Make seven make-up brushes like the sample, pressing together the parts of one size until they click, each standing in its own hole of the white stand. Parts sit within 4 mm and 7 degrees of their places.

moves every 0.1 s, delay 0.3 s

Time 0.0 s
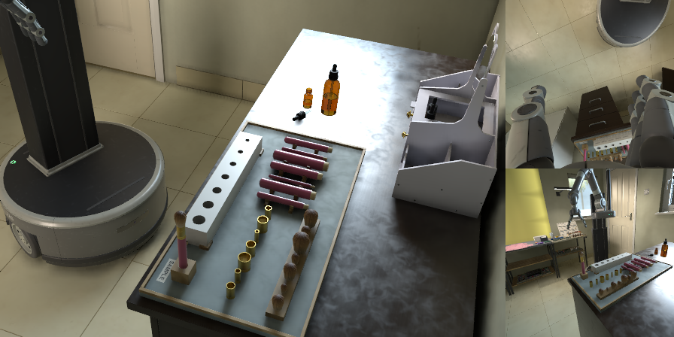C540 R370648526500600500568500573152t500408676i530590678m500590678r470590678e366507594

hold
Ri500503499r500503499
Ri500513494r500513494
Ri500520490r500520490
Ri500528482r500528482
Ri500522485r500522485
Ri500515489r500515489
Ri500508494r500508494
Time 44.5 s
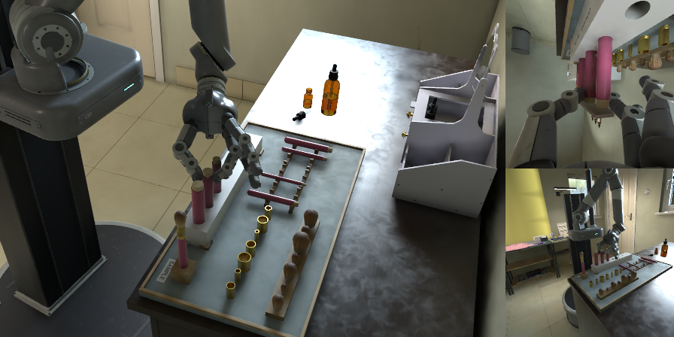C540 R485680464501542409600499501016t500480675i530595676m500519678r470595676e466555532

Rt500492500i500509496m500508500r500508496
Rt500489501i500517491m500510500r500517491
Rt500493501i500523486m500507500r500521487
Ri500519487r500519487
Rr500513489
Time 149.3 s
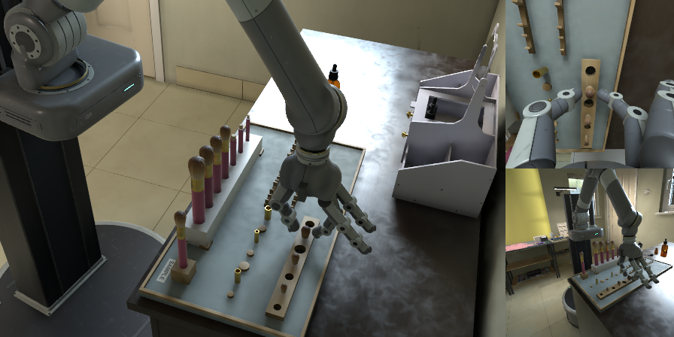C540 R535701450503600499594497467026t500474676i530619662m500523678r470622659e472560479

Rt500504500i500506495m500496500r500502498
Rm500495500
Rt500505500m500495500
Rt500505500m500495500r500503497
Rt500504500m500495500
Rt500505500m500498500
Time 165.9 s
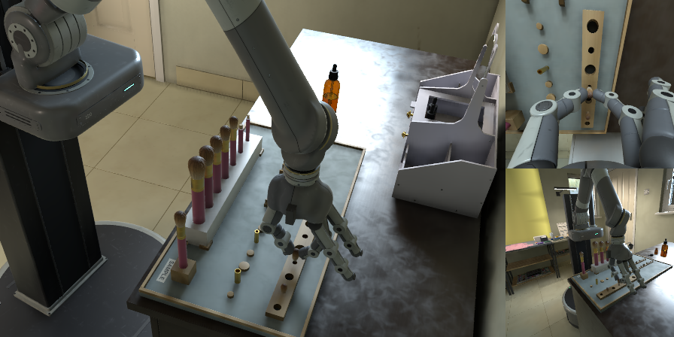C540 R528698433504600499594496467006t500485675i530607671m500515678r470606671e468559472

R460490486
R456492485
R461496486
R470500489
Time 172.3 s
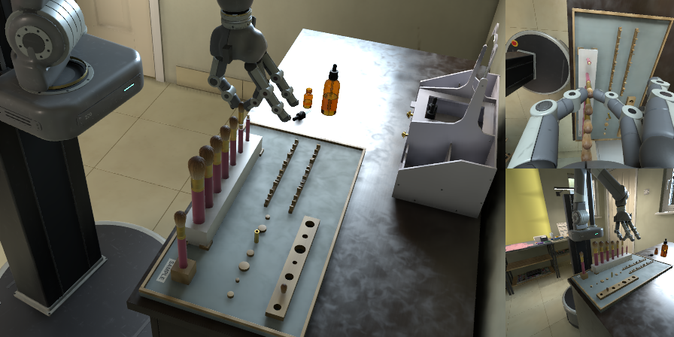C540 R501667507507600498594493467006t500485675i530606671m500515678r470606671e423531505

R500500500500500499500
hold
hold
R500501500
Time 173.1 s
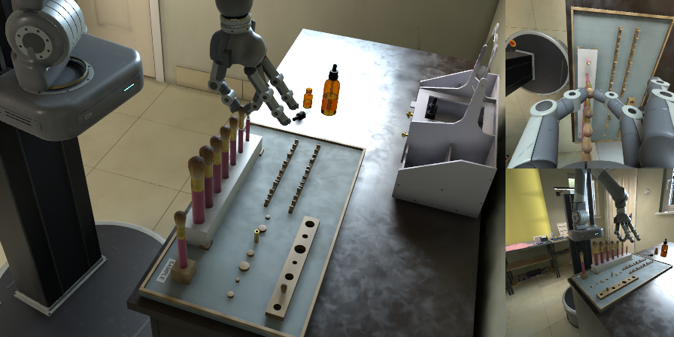C540 R501669507508600497594492467006t500485675i530606671m500515678r470606671e424531504

R499503500
hold
hold
hold
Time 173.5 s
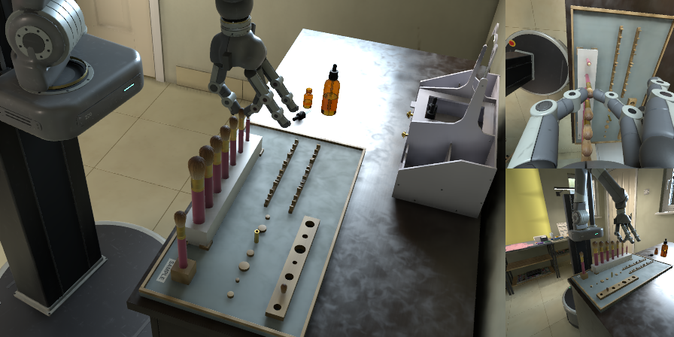C540 R501670507508600497594492467006t500485675i530606671m500515678r470606671e426531504

R500500500
hold
hold
hold
R500500500
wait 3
Rt500522489m500465481r500501499
Rt500507497m500489496
Rt500499500m500501500r500501500
Rt500498500m500502500
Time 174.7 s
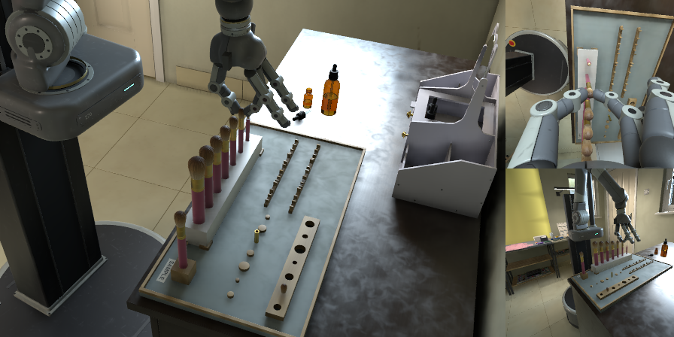C540 R501670507508600497594492467006t500485675i530606671m500515678r470606672e426531504

Rt500497500m500502500
Rt500496500i500501499m500503500r500503498
Rt500494501i500509493m500504500r500510493
Rt500494501i500514490r500513490
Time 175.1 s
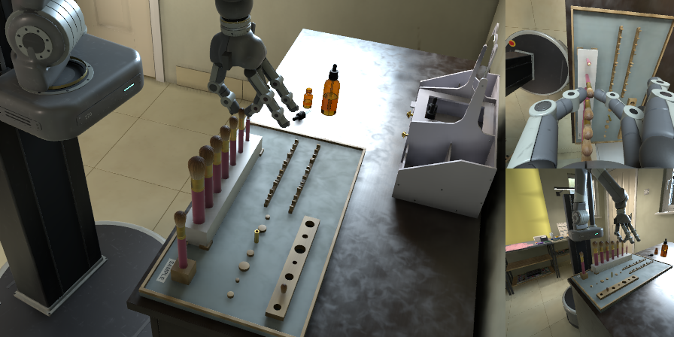C540 R501670507508600497594492467012t500482675i530606671m500518678r470605672e425531504

Rt500496501r500512491
Rt500498500i500510492r500510491
R500499498i500506495r500507494
R501494493i500505496r500505496
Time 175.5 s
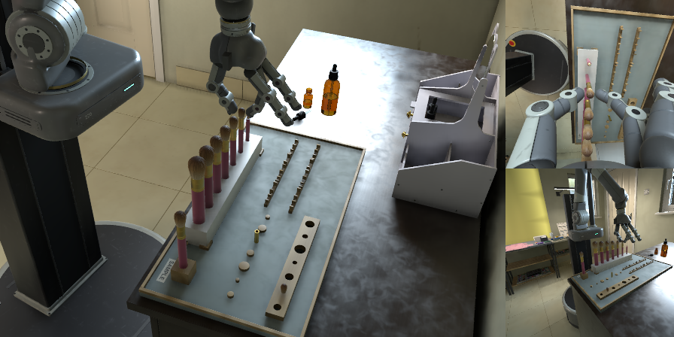C540 R501670507508600497594492467021t500477676i530618663m500521678r470617663e426531504

R503487486500500501500
R506476475r500501499
R509466466i500501499
R509461461501500501500i500502498
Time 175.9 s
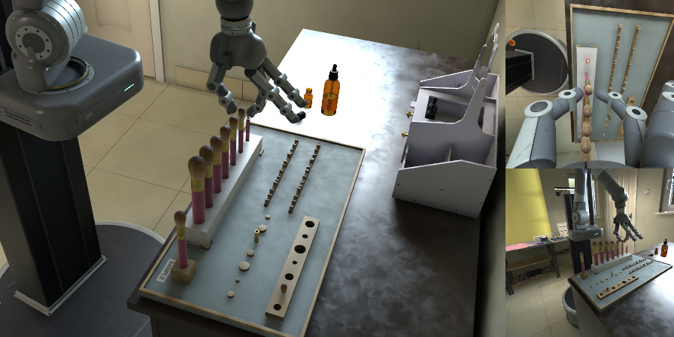C540 R501668505508600497594492467022t500476676i530624658m500522678r470624657e425531504

R509460460501500502500r500504497
R510462460500501502500r500503497
R510469459r500504496
R511486459500500501500r500501499
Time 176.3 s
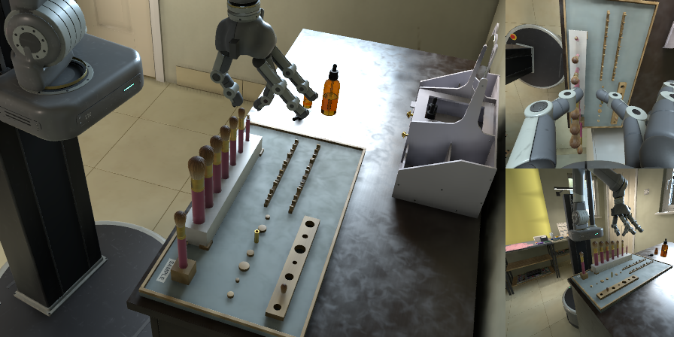C540 R505653490506600499594493467022t500476676i530623659m500522678r470621661e419530503

R511505459500500502500
R511524458
R511536459
R511540459
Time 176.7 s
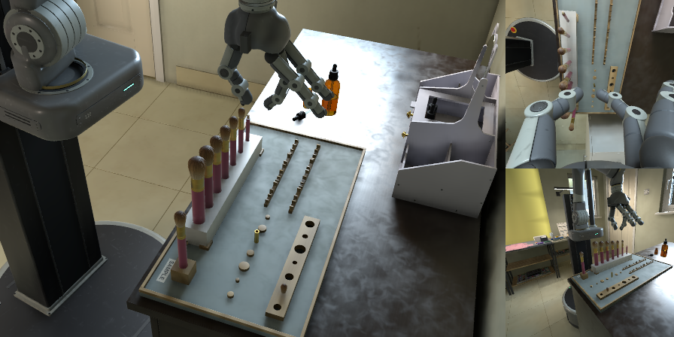C540 R509643472505600499594495466022t500476676i530623659m500522678r470625657e420530501

R510541458
R510541458
R509541458
R509541458
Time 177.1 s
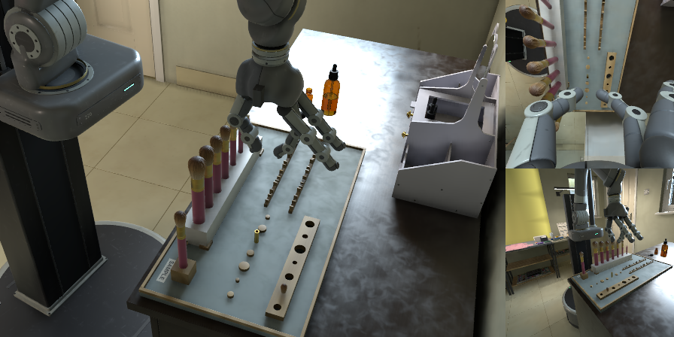C540 R515660451503600500594497466022t500476676i530623659m500522678r470625657e440537490

R509541458
R509541459
R509541461
R508538466
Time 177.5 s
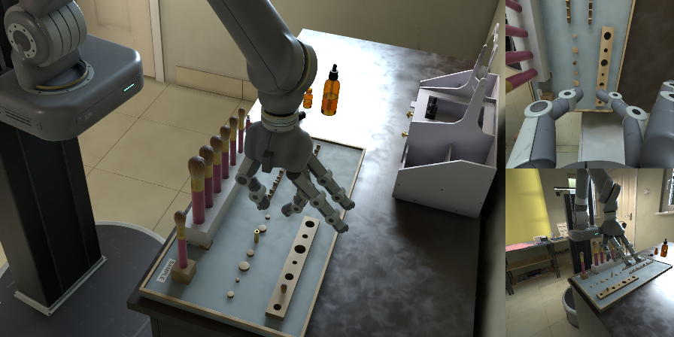C540 R518676434503600500594497466022t500476676i530623659m500522678r470624657e451544480

R506533474
R504524486
R502514494
R501506499
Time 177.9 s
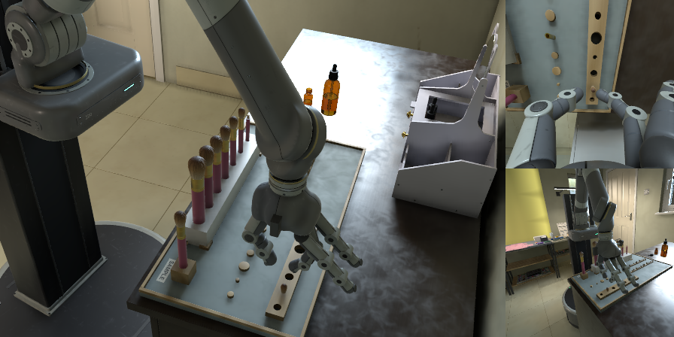C540 R522693418503600500594497466022t500476676i530623659m500522678r470624657e462557466

hold
hold
hold
hold
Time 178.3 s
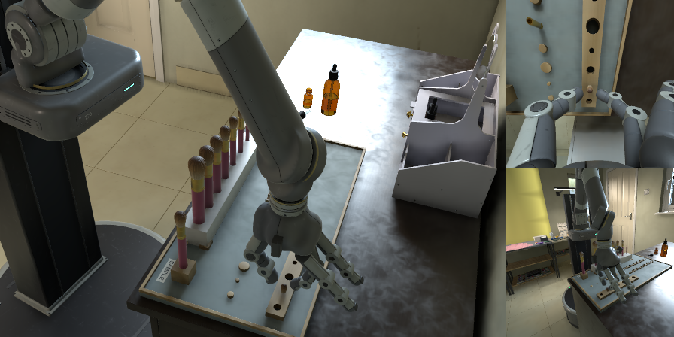C540 R522699415503600499594496466022t500476676i530623659m500522678r470624657e465562462

R500502500i500502498m500499500
R500505500t500504499i500501499m500492498r500498502
R500507499t500502500i500502498m500498500r500501500
R500507499t500506498i500501499m500491497r500498502
R500506500t500500501i500504496m500503501r500501499
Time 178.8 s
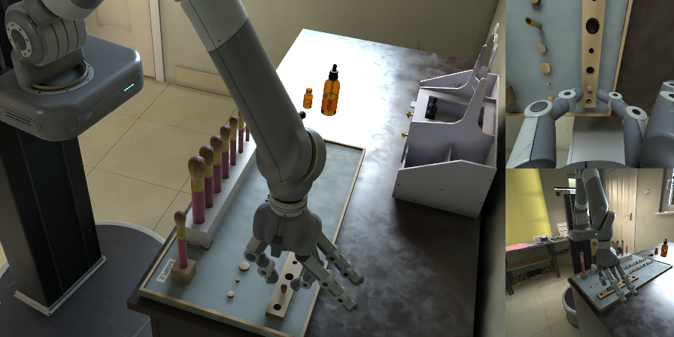C540 R522700415504600499594496466022t500476676i530622659m500521678r470624657e465562462

R500504500i500504496
R500502500t500498501
hold
Ri500503497
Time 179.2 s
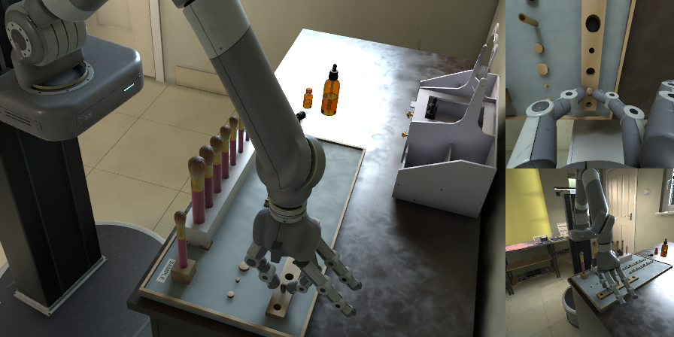C540 R522702415504600499594496466014t500479675i530622660m500516677r470623658e466564461

hold
Rt500504500m500496500
Rt500505500m500495500
Rm500495500
Rt500505500m500495500
Rt500505500m500495500
Rt500501500m500498499
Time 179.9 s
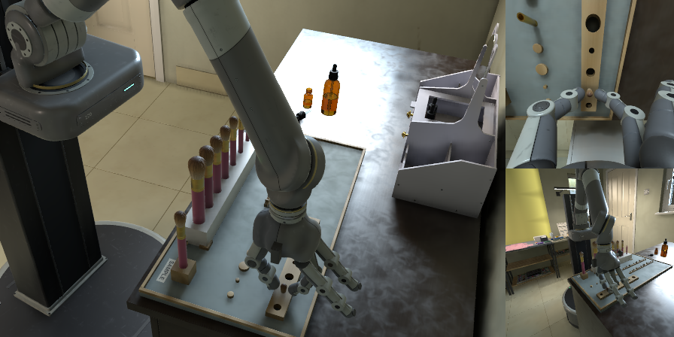C540 R522703415504600499594496466012t500481676i530621660m500517678r470623658e467564461

Rt500512495i500502498m500480491r500499500
Rt500523488i500498501m500464479r500496503
Rt500532481i500495504m500454468r500493506
Rt500531482i500493505m500455469r500493505
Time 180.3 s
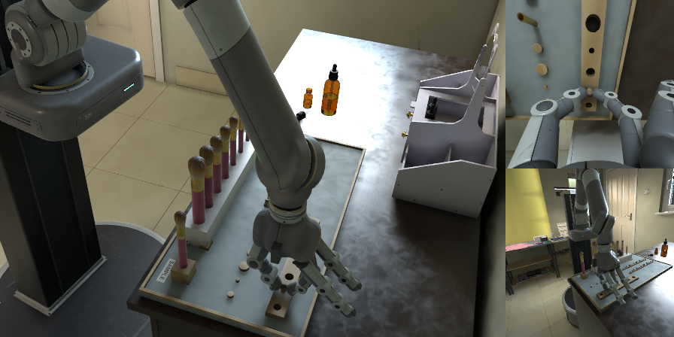C540 R522703415504600499594496466008t500483676i530621660m500515679r470623658e466564461

Ri500495504m500454470r500494504
Ri500497502r500495504
Ri500499500m500454469r500492505
R500499500
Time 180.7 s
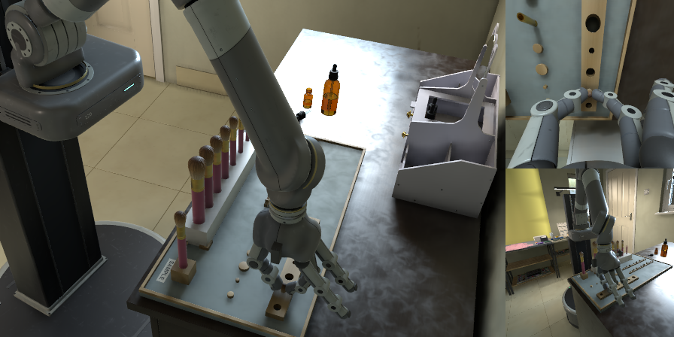C540 R522703415504600499594496466004t500486675i530613667m500513677r470614666e467564461

R500492500
R499485501i500504498r500496502
R498486504r500496502
R496491510
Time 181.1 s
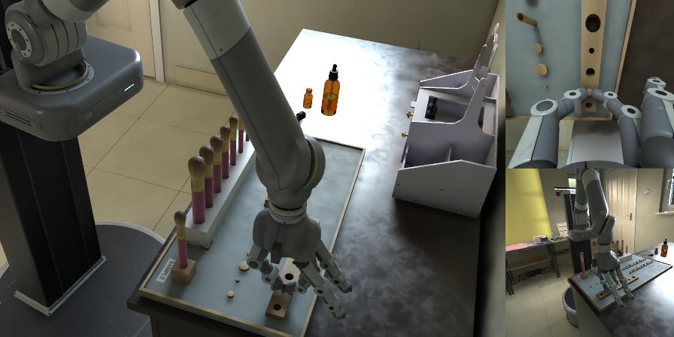C540 R522703415504600499594496466004t500486675i530604673m500513677r470606671e466564461

R491493524r500496502
R487490537i500499500r500496502
R483490548
R482492552i500498501r500497501
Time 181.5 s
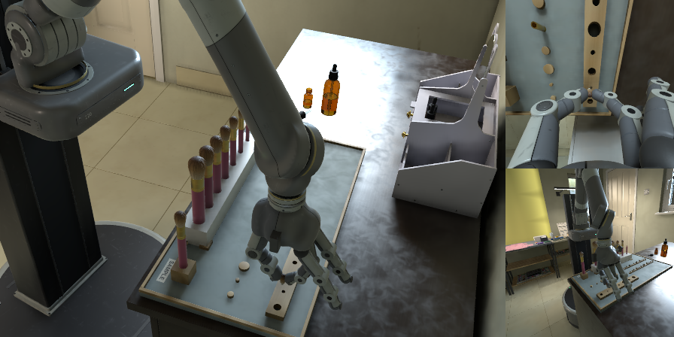C540 R521697418504600499594496466004t500486675i530608671m500513677r470601674e463558466

R483496547i500495503
R486499537i500494503r500497501
R491503523
R496505511
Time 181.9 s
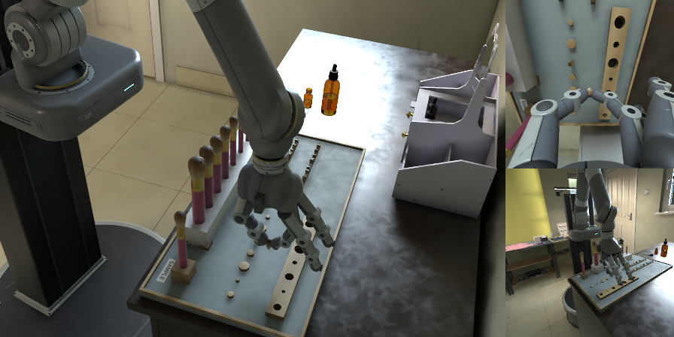C540 R514693440504600498594495466004t500486675i530606671m500513677r470597675e457548477

R499503503i500497501
Ri500496502
R500500500
Ri500497501
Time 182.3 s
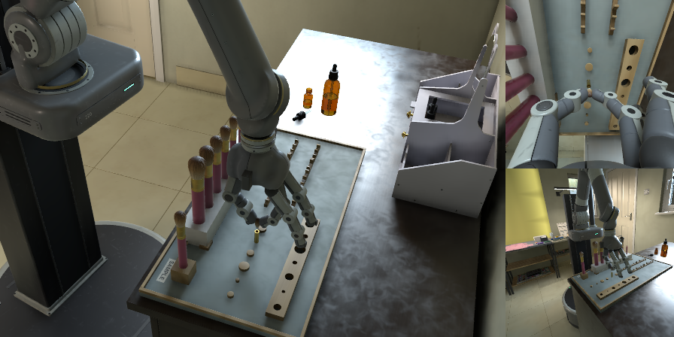C540 R510694448504600499594496466004t500486675i530600674m500513677r470595676e456547480

hold
hold
R499502499501500500500
R499505499501500499500
R500507499501500498500
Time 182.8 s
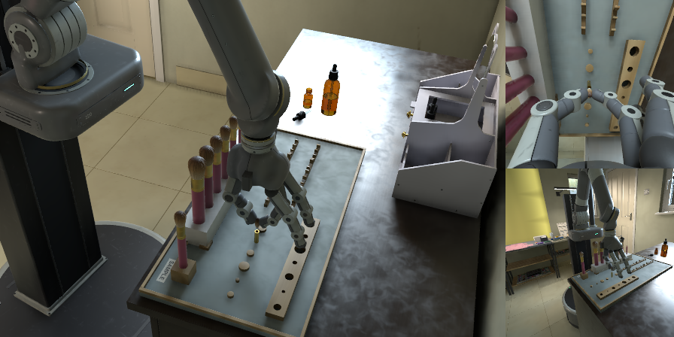C540 R510695449504600499594496466004t500486675i530595676m500513677r470595676e456547480

R500508500501500498500
R499507500
R499506500
hold
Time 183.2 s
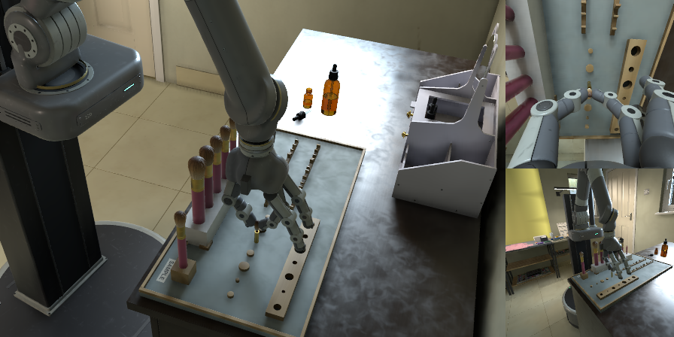C540 R510696448505600500594495466004t500486675i530595676m500513677r470595676e457548478

R500505501
hold
hold
R500505500
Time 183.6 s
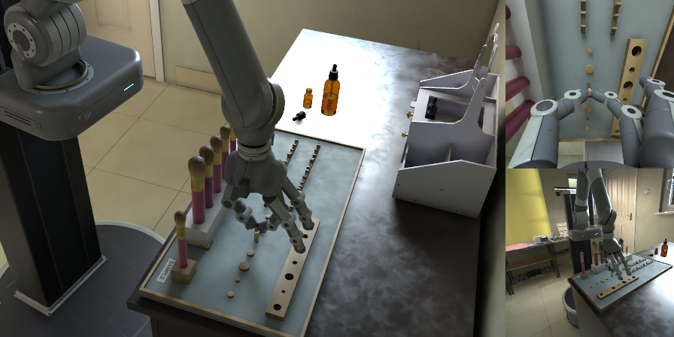C540 R510698448506600500594494466004t500486674i530595676m500513677r470595676e457548477

hold
hold
R499506501500500499500
R499508501499500499500
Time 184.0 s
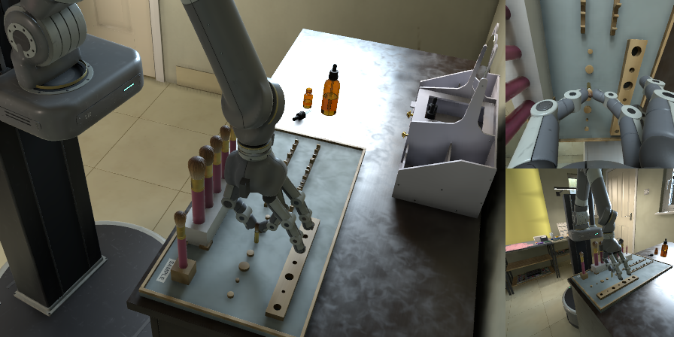C540 R510698448506600500594494466004t500486674i530595676m500513677r470595676e457548477

R499508501499500499500
R499509501499500499500
hold
hold
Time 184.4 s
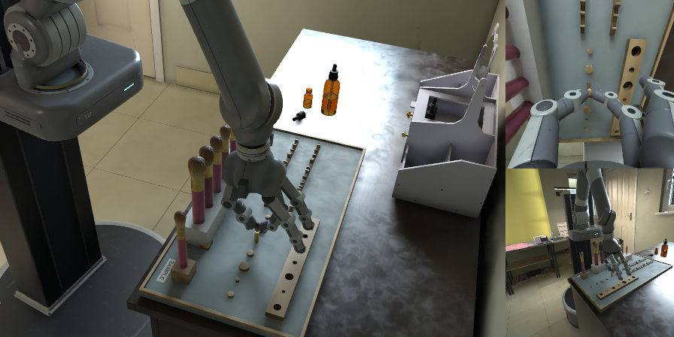C540 R510698448508600500594493466004t500486674i530595676m500513677r470595676e457548477

R499505501
hold
hold
R500497501
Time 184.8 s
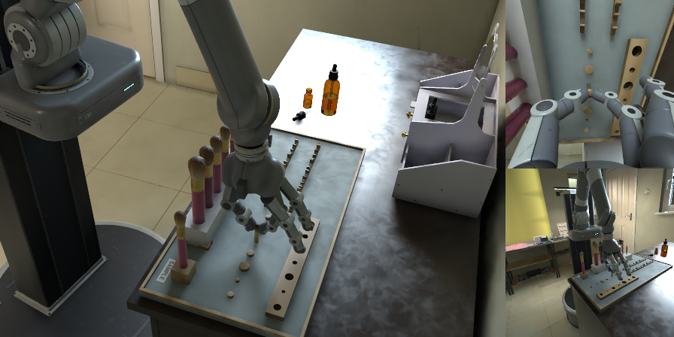C540 R510699448509600499594491466004t500486674i530595676m500513677r470595676e457548477

R500490501
R500487503
R500487507
R503483517
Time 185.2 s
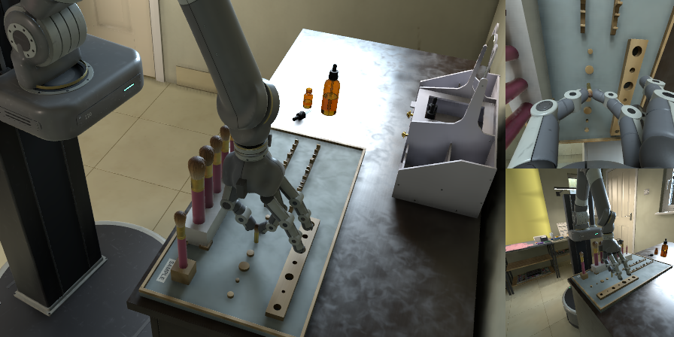C540 R510698448509600499594491466004t500486674i530595676m500513677r470595676e456548478

R505476527500500501500
R506471538
R507469544
R507469546
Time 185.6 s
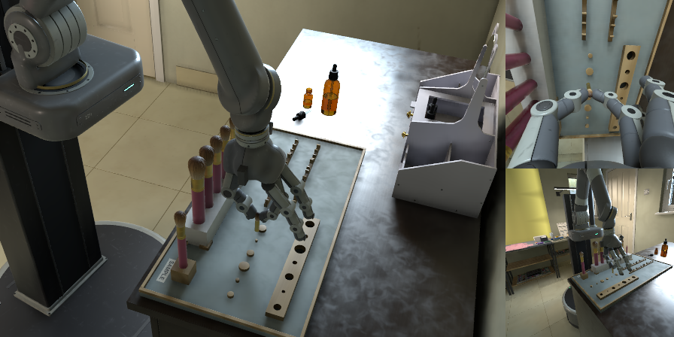C540 R511690454509600499594492466004t500486674i530595676m500513677r470595676e451542485

R507469547
R508470547
R507472546
R501479547
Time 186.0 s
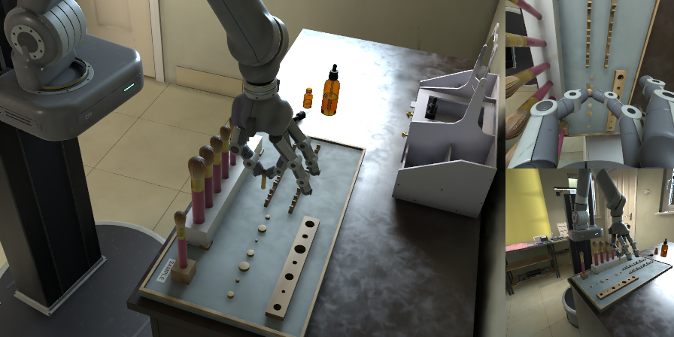C540 R514677473508600498594492466004t500486674i530595676m500513677r470595676e441536497

R493485549
R484492549
R479498548
R479503541
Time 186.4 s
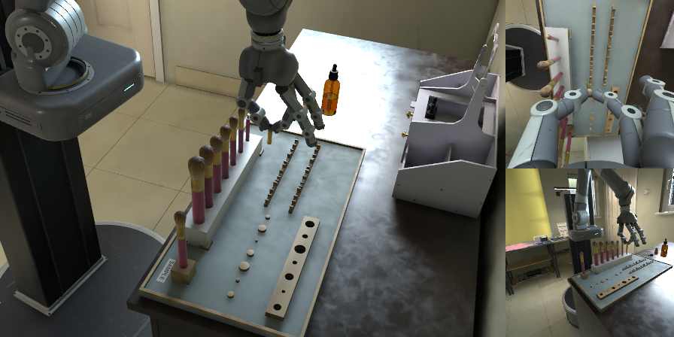C540 R516666492508600498594492466004t500486674i530595676m500513677r470595676e435534502

R483506532
R490507520
R496507509
R499504503
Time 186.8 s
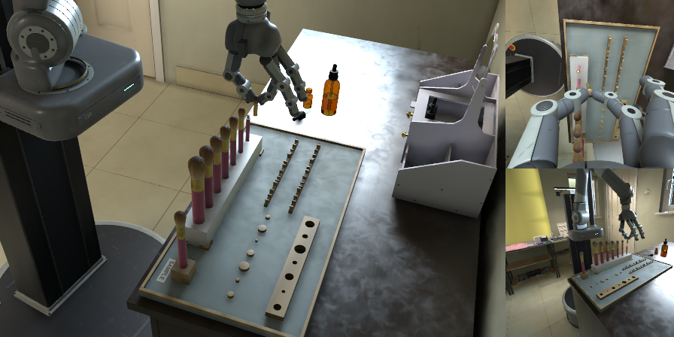C540 R507665513508600498594492466004t500486674i530595676m500513677r470595676e427532506

hold
hold
hold
hold
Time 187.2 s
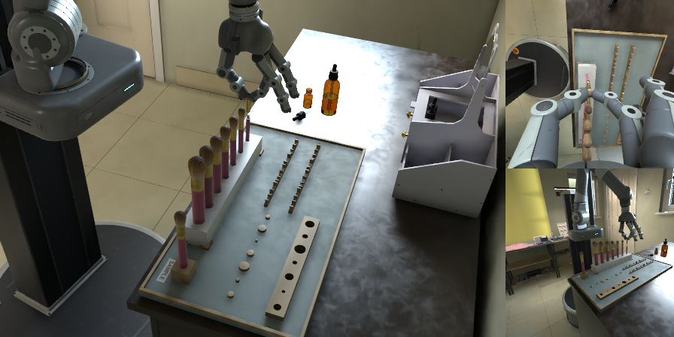C540 R505667518508600498594492466004t500486674i530595676m500513677r470595676e427532507

R500501500
R499503499
R499505499499500499500
R500506499
R500505500500500499500
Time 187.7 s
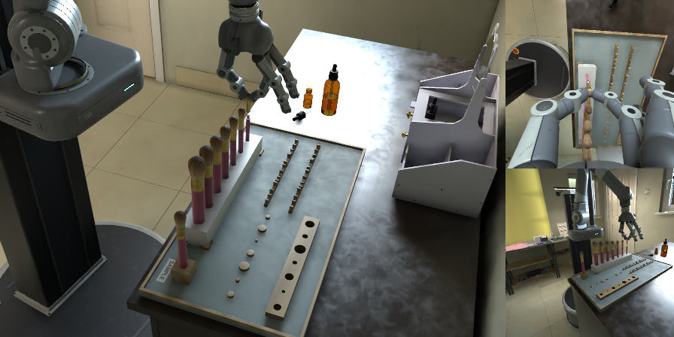C540 R505668518508600499594492466004t500486674i530595676m500513677r470595676e427532507

R500504500
hold
hold
hold
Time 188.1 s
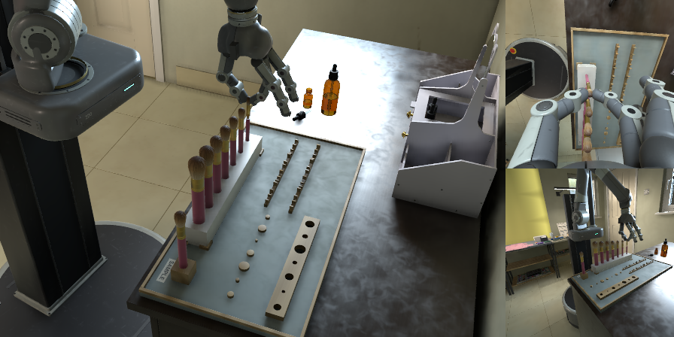C540 R505670518509600498594491466004t500486674i530595676m500513677r470595676e429532507

R500501499
R500502499
R500503500
R500504500
R500504500
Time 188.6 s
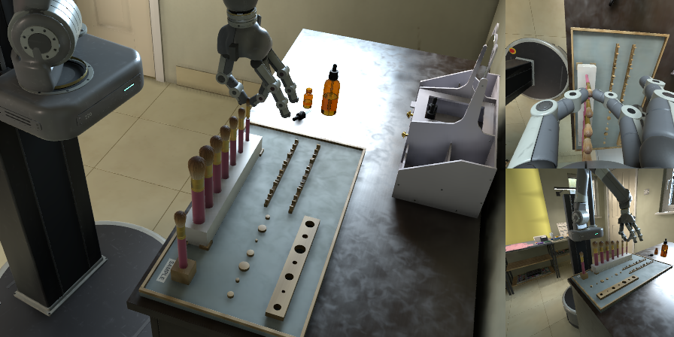C540 R504671518509600498594491466004t500486674i530595676m500513677r470595676e429532507

R500503500
hold
hold
hold
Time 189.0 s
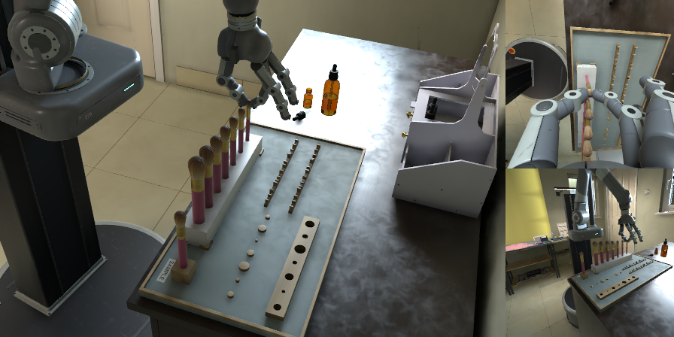C540 R505672518509600498594491466004t500486674i530595676m500513677r470595676e430532507

R500500500
hold
hold
hold
R500500500
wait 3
Rt500521490m500465481
Rt500506498m500489496
Rt500499500m500501500
Rt500498500m500502500
Rt500497499m500502499
Rt500496500i500502499m500504500r500502499
Rt500488501i500515492m500510500r500515492
Ri500517491m500510500r500517491
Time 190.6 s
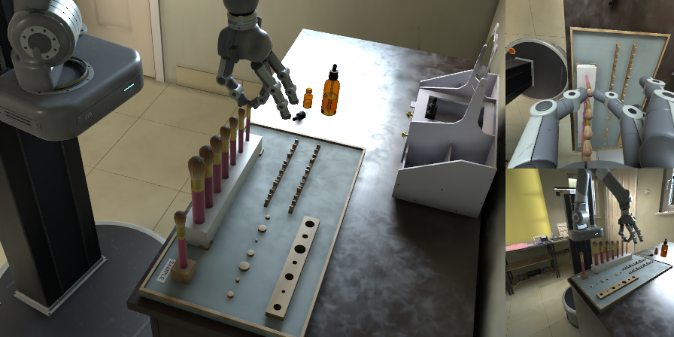C540 R505672518509600498594491466008t500484675i530595676m500516678r470595676e430532507

Rt500492501i500517490m500506500r500516490
Ri500515489r500516489
R500499500i500513490r500513490
R500496500i500510492r500510492
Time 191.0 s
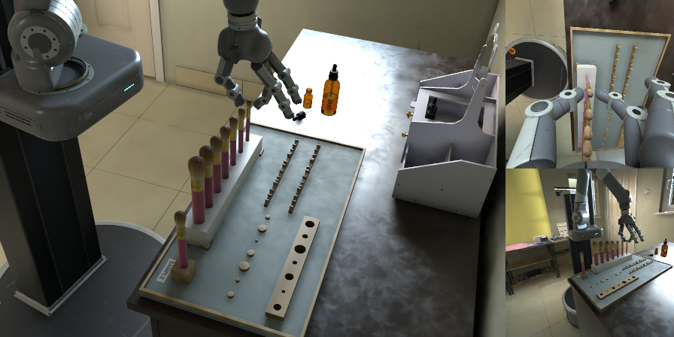C540 R505672518509600498594491466024t500476675i530606671m500524678r470606671e430532507

R500492499
R504483498r500504496
R511473496
R518465494i500501499
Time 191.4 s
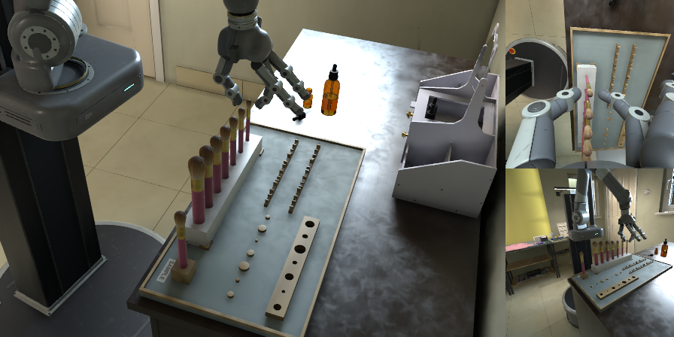C540 R505671518509600498594491466030t500472676i530622659m500526678r470622660e430532507

R524462492r500504496
R526462491
R524466491r500503497
R518476493
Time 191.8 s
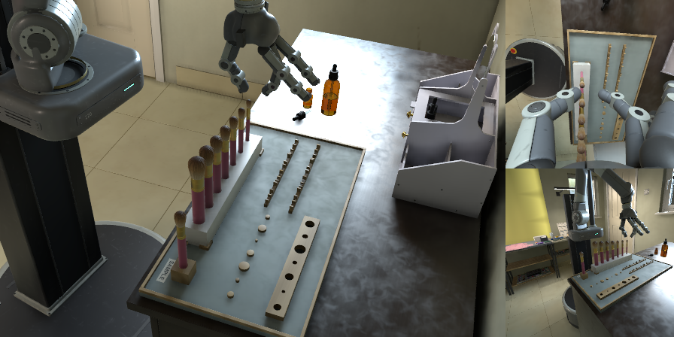C540 R511658516510600498594490466030t500472676i530624657m500526678r470622660e425531506

R512485496
R506493498
Rr500503497
hold
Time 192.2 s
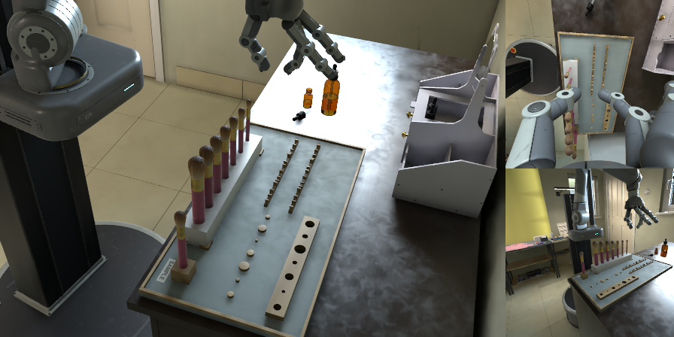C540 R520645513509600498594491466030t500472676i530625657m500526678r470621660e426531506

hold
Rr500503497
hold
Rr500503497
Rr500503497
Rr500503497
Rr500507494
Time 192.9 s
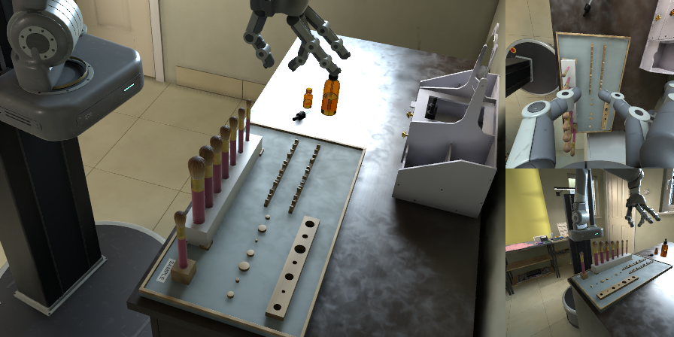C540 R521644512509600498594491466030t500472676i530625657m500526678r470618663e426531506

hold
Rr500507494
hold
hold
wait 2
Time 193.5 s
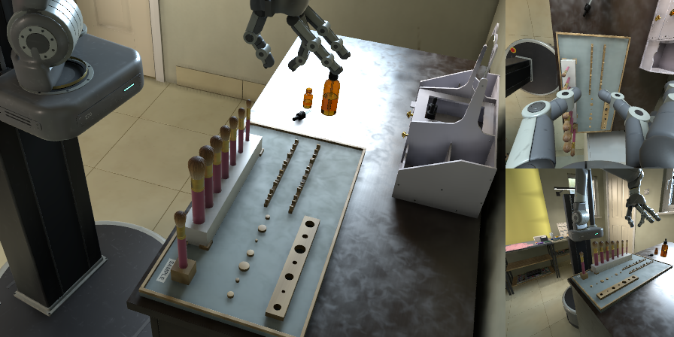C540 R521644512509600498594491466030t500472676i530625657m500526678r470624658e426531506

hold
hold
hold
hold
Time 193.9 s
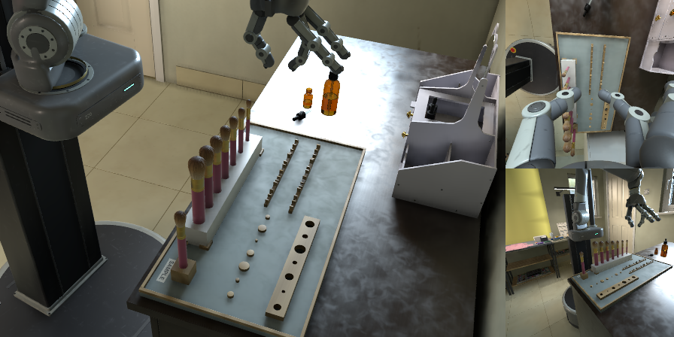C540 R521644512509600498594491466030t500472676i530625657m500526678r470625657e426531506

hold
hold
hold
hold
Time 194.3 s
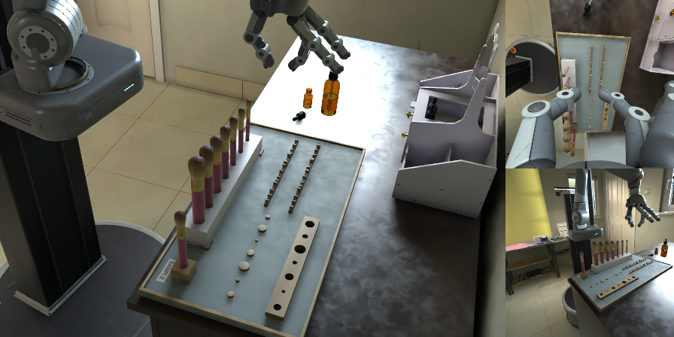C540 R521644512509600498594491466030t500472676i530625657m500526678r470625657e426531506

done
